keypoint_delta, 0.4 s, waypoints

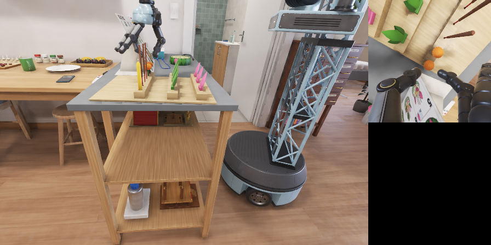R -153 100 806, -2 100 -2, -85 -2 -53, 39, tips 0 -32 176, 30 122 159, 0 30 178, -30 122 159. Base. Camera 1072, 2 48 87, 100 -5 0

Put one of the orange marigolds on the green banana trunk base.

R500535499497501497504501501t500500500i500504496m500501500r500504496
